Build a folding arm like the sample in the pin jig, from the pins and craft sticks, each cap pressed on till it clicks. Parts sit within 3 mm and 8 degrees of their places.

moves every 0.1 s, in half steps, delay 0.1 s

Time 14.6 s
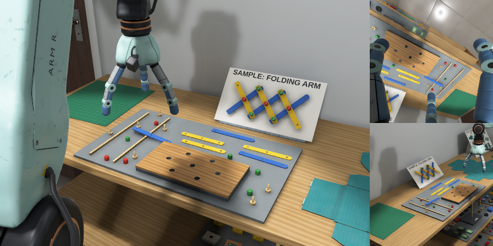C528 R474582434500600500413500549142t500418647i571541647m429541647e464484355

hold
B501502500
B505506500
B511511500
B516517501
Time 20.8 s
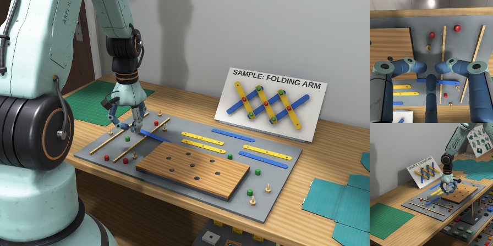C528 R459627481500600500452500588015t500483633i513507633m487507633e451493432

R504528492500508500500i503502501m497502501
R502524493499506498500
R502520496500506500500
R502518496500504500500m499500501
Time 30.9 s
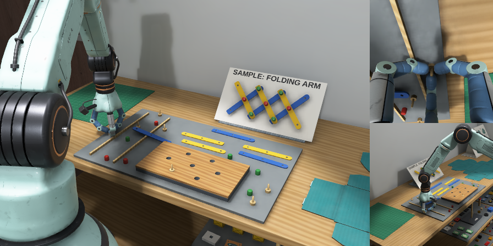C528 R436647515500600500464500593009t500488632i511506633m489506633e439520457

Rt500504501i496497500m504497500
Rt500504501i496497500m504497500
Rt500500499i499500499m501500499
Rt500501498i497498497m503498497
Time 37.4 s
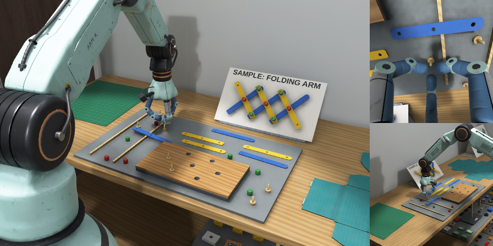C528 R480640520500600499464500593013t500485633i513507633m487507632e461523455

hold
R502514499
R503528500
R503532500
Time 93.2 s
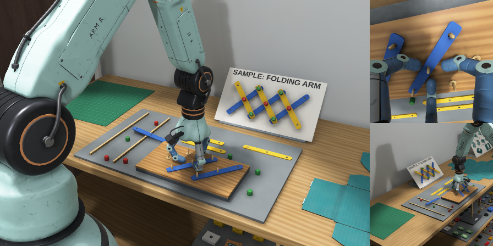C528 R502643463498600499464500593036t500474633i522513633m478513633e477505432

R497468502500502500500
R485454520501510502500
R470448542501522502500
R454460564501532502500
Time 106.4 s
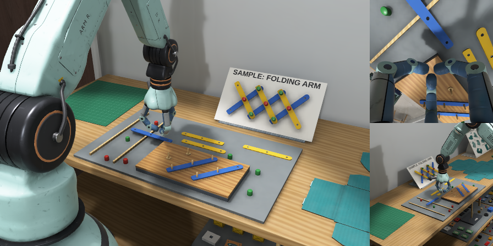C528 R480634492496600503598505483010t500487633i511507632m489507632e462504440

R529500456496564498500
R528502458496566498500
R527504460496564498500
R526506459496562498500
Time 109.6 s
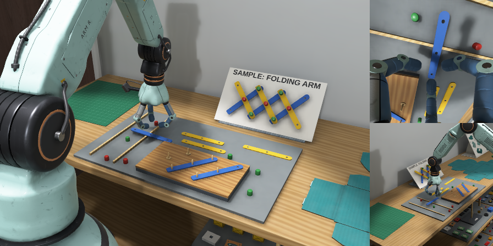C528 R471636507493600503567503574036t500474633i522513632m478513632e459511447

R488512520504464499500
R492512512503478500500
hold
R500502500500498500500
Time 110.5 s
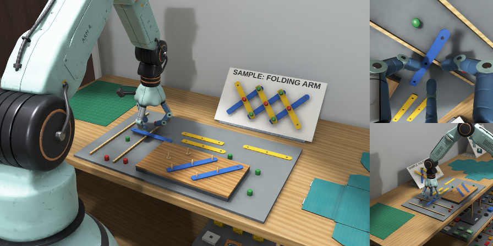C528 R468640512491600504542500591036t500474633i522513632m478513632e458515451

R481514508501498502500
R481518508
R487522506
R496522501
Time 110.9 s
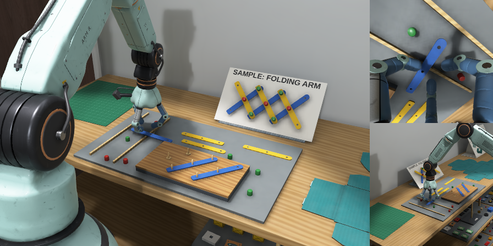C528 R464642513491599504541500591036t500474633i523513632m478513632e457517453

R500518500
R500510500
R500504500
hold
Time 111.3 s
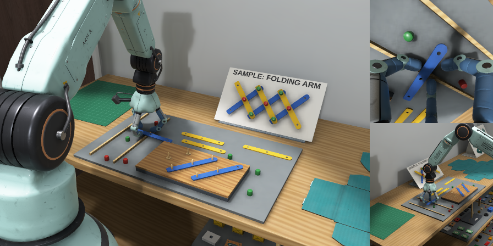C528 R464646514491599504541500591036t500474633i523513632m478513632e457520454

hold
Rt500508500i495497500m505497500
Rt500513500i490494500m510494500
Ri490494500m510494500
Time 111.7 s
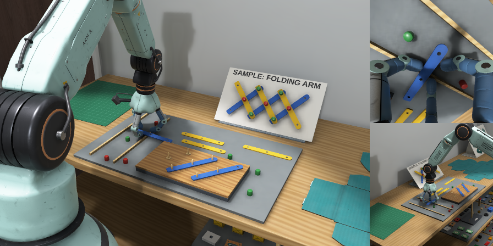C528 R464646514491599504541500591029t500478633i520512633m480512633e457520454

Rt500500499i498499499m502499499
Rt500499497i500500498m501498497
hold
Rt500504498i497498498m503496498
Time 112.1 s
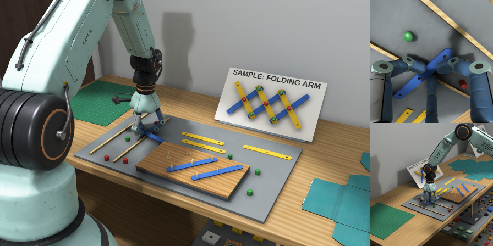C528 R464646514491599504541500591020t500481632i515509631m485510632e457520454

R500494500t500505499i497498499
R502486499500504500500
R505480493499512498500
R510476487497520500500
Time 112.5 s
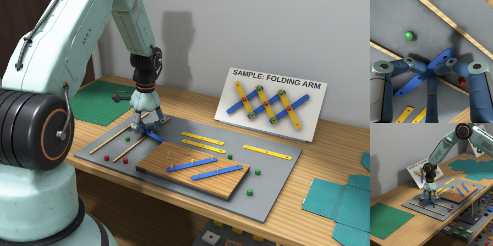C528 R464644513491599504544500590017t500483633i512507630m485511632e457519454

R515476478496536501500
R521474468494550499500
R526476462493560501500
R527480460494564499500i499500500m502499499
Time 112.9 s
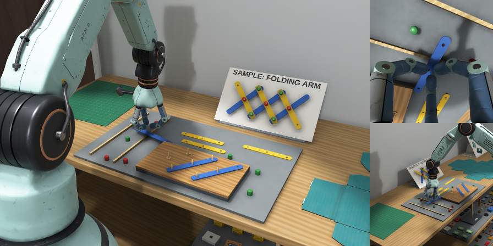C528 R468639508492600504569503573012t500486631i512507630m487507631e458513450

R529484459494566499500t500501502i499500503m501500502
R529486459494566499500t500500501i500500501m501500501
R529488459494566499500t500501502i500500502m500500502
R527488460494568499500t500502499i498499499m502499499
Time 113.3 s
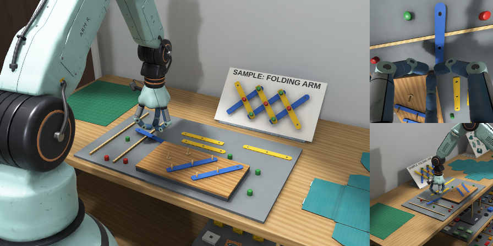C528 R474635499494600503595505530011t500486632i511507632m488506632e460508444

R524492466494560499500t500500501i500500501m500501500
R514496482496532498500m500500501
Rt500499501
hold
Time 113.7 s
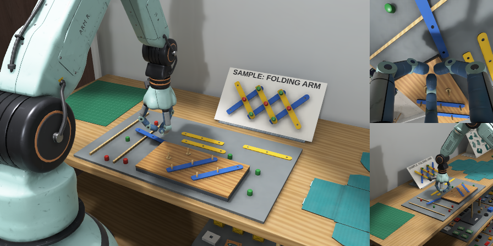C528 R478634493496600502600504496010t500487633i511507633m489507632e462504440

R500498500t500494500i505503500m495503500
R500490503500496500500t500487500i511506500m489506500
R499482506503488500500i510506500
R497484515503468500500
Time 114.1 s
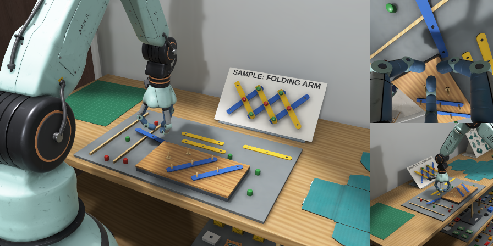C528 R478633493496600502600504499026t500478633i518510633m482510633e461504440

R495494522503450500500m497502500
R494506528506440501500
R495514529506438501500
R495518529506438501500
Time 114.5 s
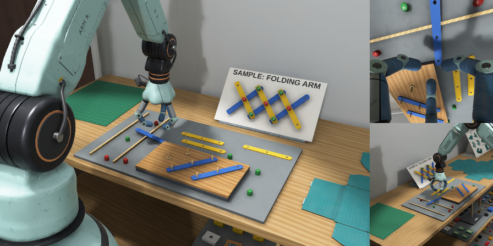C528 R477632498494600504593504536036t500474633i522513633m477513633e461505441

R494522531507438499500
R494526525507444499500
R495524519506454501500
R497522512504470499500
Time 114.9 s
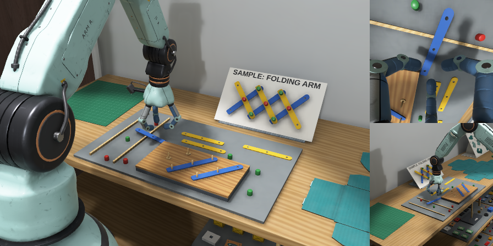C528 R476637504493600505569502572036t500474633i522513633m477513633e462510445

R499520508502482499500
R500512503
hold
hold
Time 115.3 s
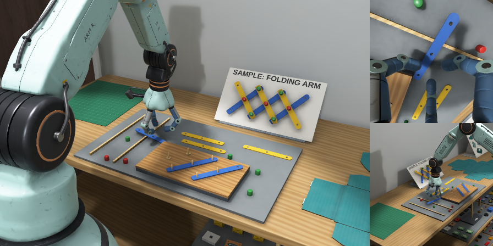C528 R476640506492600505560500580036t500474633i522513633m477513633e462513448

R498514501502500499500
R498528501
R498532501500498500500
R500526500
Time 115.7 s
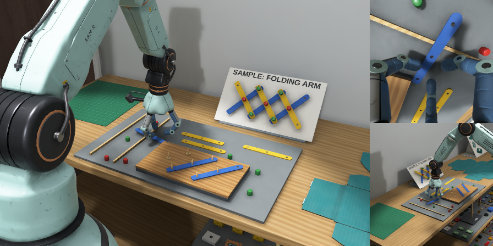C528 R475644506493600506560500580036t500474633i522513633m477513633e462515449

R500518500
R500510500
R500504500
hold
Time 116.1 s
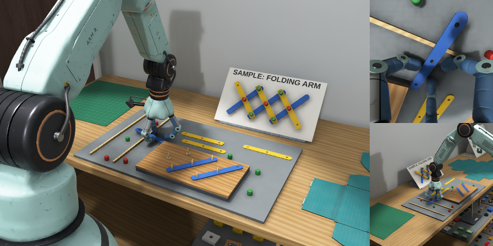C528 R475648506493600505559500581036t500474633i522513633m477513633e463518451

hold
R500502500
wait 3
Rt500513500i489494500m511494500
hold
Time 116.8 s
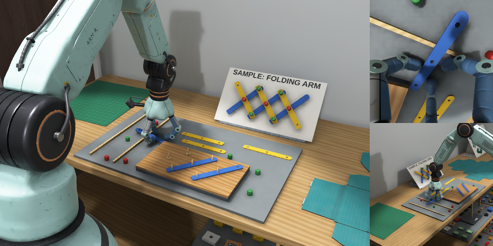C528 R475648506493600506559500581036t500474633i522513633m477513633e463518451

Rt500502499i499499499m502499499
Rt500502497i498497496m502497496
Ri500497497
Ri498498498m502498498
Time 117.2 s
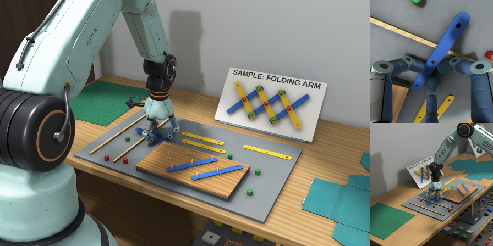C528 R475648506493600505559500581022t500480633i516510632m484510632e463518451

Ri498498499
hold
hold
R500496500
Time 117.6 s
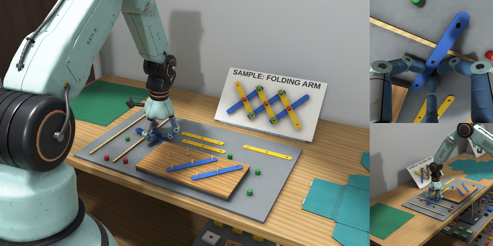C528 R475648506493600505559500581021t500480633i515510631m485510631e463518451

R500490500
R500486500
R500482500
R500480500
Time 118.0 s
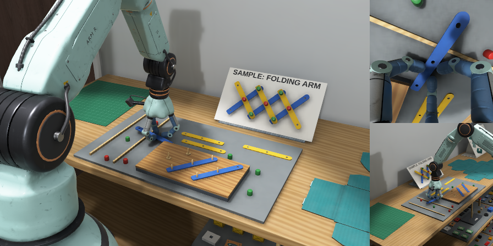C528 R475646506493600505559500581021t500480633i515510631m485510631e463517450

R500478500
R500478500
R500480500
R500488500
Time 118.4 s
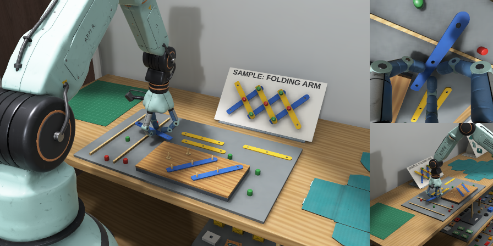C528 R475641506493600506559500581021t500480633i515510631m485510631e462514448

hold
hold
hold
R500492497500504500500
R501484494499508498500
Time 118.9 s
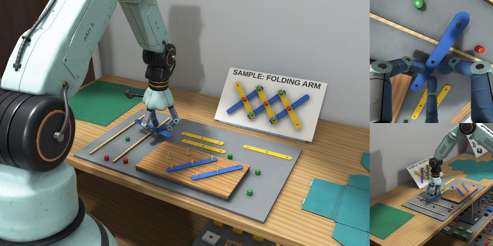C528 R475640506493600505559500581021t500480633i515510631m485510631e462513448

R503482488497520500500
R504486479496534501500
R506488472496548501500
R507488464496558501500
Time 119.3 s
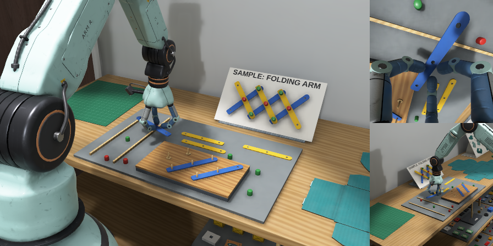C528 R476637503494600505571501571021t500480633i515510631m485510631e461510445

R507492461496564501500
R507494461494564499500
R507496461493564501500
R507496461494564499500
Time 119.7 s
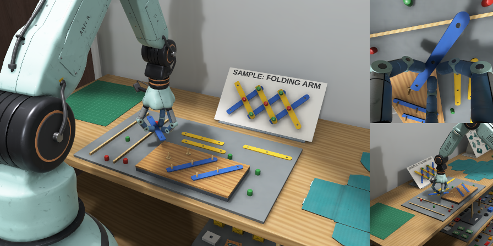C528 R477635495495600504595503531021t500480633i515510631m485510631e462505441

R507498461494564499500
R506498462496564501500
R506500462497566500500
R507500461496566498500
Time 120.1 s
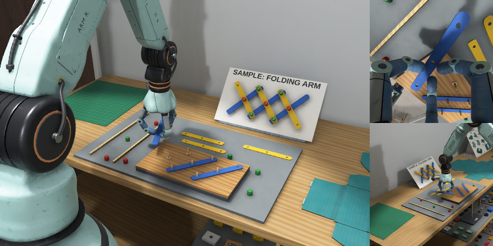C528 R479634486496600503598504482021t500480633i515510631m485510631e462502437

R506500459496564498500
R506502459496564498500
R507504461496564498500
R509506463497564500500
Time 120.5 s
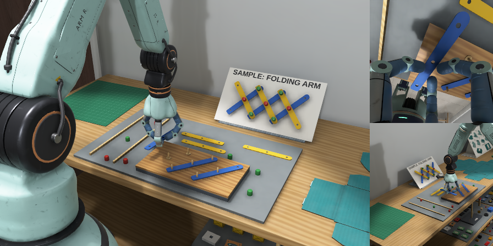C528 R480634477499600502578502437021t500480633i515510631m485510631e462499434

R507508467497556500500
R503508472499546498500
R502510480499534498500
R503510488499522498500
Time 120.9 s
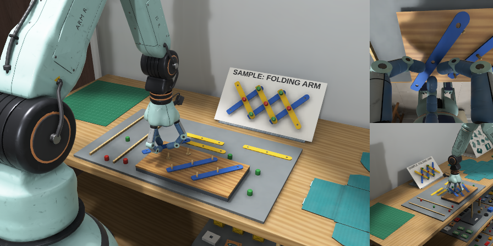C528 R482636470499600501545501411021t500480633i515510631m485510631e464498432

R502508493
hold
hold
R498500501500500500500
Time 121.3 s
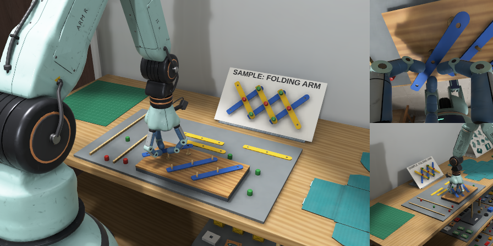C528 R482638468500600500536500407021t500480633i515510631m485510631e464498432

hold
R501504502
R500508503
R500510503502500499500
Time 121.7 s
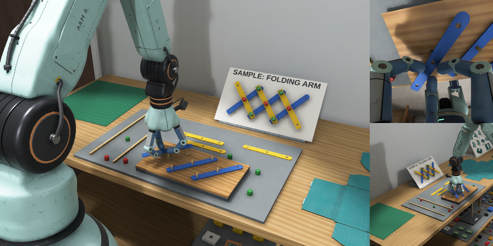C528 R482638469500600500536500407021t500480633i515510631m485510631e464498433

R500508500
R500508500
R500508500
hold
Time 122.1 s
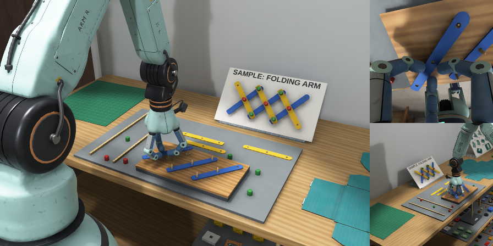C528 R482640469501600501536501407021t500480633i515510631m485510631e465500434

hold
hold
R500508500
R500514500
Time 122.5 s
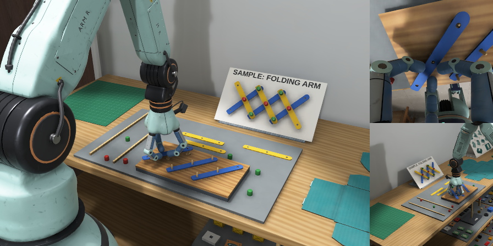C528 R482641469501600501536501407021t500480633i515510631m485510631e465500434

R500514500
R500512500
R500508500
R500504500
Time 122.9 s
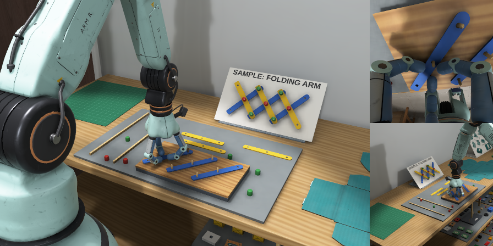C528 R482644469501600501536501407021t500480633i515510631m485510631e466502436

R500502500
hold
hold
hold
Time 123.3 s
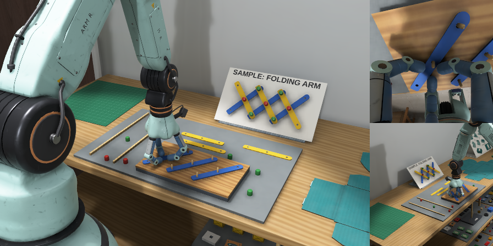C528 R482644469501600501536501407021t500480633i515510631m485510631e466502436

Ri500498499
Rt500499499i503500500m497500500
Rt500495500i506502501m494502501
Rt500494500i507503501m493503501
Rm495503501
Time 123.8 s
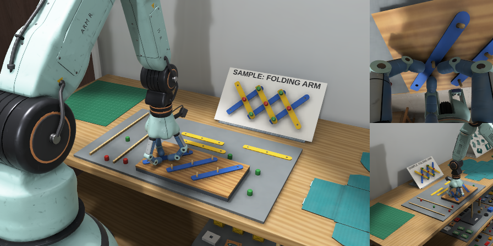C528 R482644469501600501536501407025t500479632i517510632m483510631e466502436

hold
hold
hold
R500498500
hold
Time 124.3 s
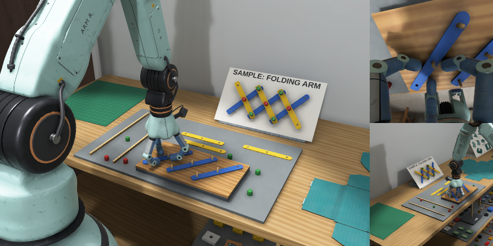C528 R482644469501600501536501407035t500474633i522513632m478513632e466502436

R500490500
R503476500
R518470504500486500500
R543474509500462500500
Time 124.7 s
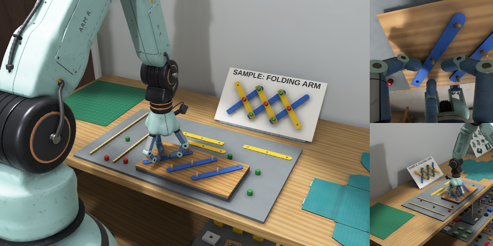C528 R483640469501600501537501407036t500474633i522513632m478513632e465501435

R565484515498446501500
R576490519498438501500
R578494517500434500500
R581498518502432499500
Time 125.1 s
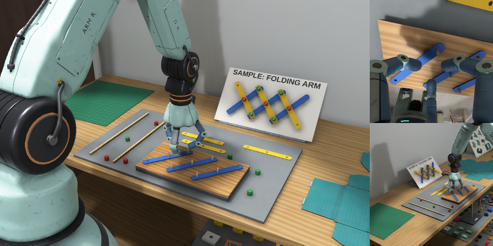C528 R497637472500600500572500430036t500474633i522513632m478513632e470501433

R578500517502432499500
R578500517499432498500
R579502519499432498500
R579504519500432500500
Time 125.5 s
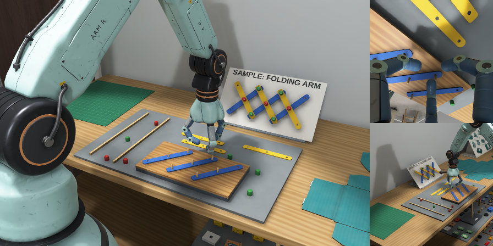C528 R515637476500600500597500475036t500474633i522513632m478513632e478507433

R578504517502434499500
R578504517502434499500
R579504516500432500500
R581506518500432500500
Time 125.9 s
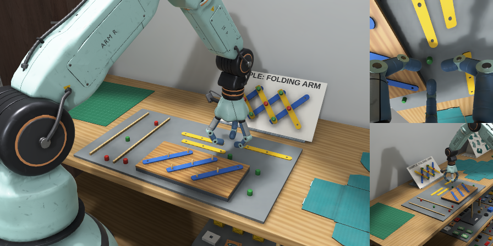C528 R532637480500600500597500525036t500474633i522513632m478513632e487515434

R579508519502432499500
R578510517502432499500
R572512517502438499500
R565512515502446499500
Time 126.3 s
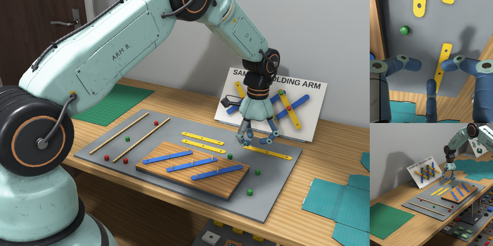C528 R549639484499600500572500569036t500474633i522513632m478513632e495526435

R550512511502456499500
R532514508500472500500
R517510505499484498500
R507506502
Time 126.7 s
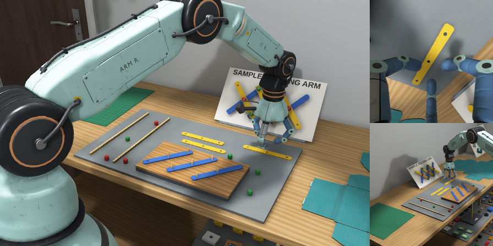C528 R559642486499600500550501587036t500474633i522513632m478513632e501538436

hold
R499500498
hold
hold
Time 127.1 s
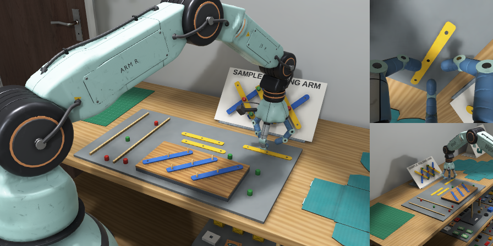C528 R559642486500600500548500588036t500474633i522513632m478513632e501539436

R500514500
R500528500
R500532500
R500526500
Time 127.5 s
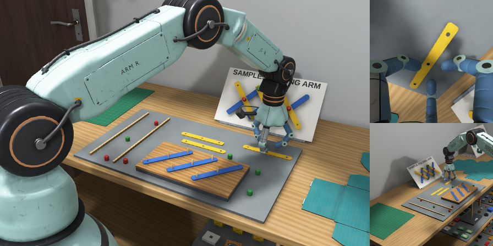C528 R559646486500600500548500588036t500474633i522513632m478513632e502540437

R500516500
R499512498
hold
hold
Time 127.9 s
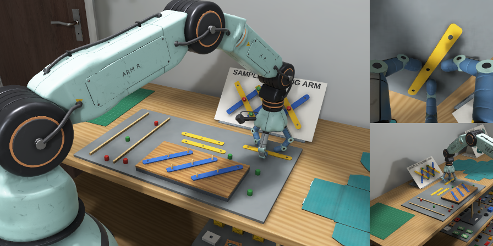C528 R559649486500600500548500588036t500474632i522513632m478513632e502543437

hold
Rt500513500i490494500m510494500
hold
Rt500507500i493496500m507496500
Rt500500498i500498498m500498498
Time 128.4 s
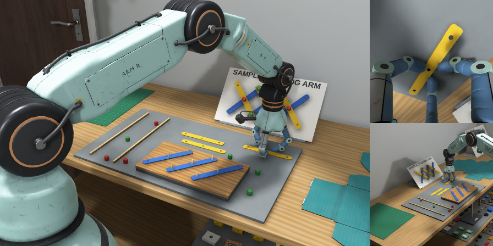C528 R559649485500600500548500588022t500481634i516511634m484511634e502543437

Rt500500497i500497497m500497497
Rm499497497
R500498500t500503499i499497499m501497499
R500490500
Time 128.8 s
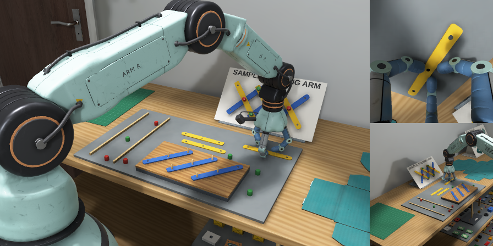C528 R559649486500600500548500588022t500480632i516510632m484510631e502543437

R499482498501502502500i498498499m502498499
R498474497
R483470485500512500500
R462468469500526500500
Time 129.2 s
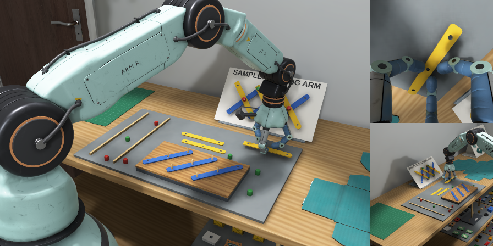C528 R559645485500600500550500587022t500480633i515510632m485510631e502540436

R444470455500536500500
R432474444500542500500
R429478439498546501500
R427480438498548501500
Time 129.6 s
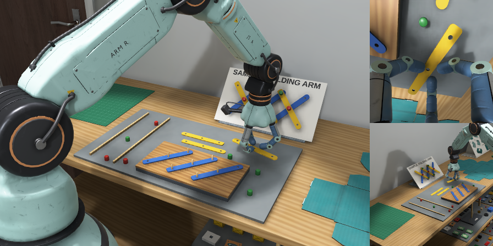C528 R546639474500600501572499569021t500480633i515510632m485510631e496523432

R425484437498548501500
R425488437498548501500
R433494441498544501500
R442498449498538501500
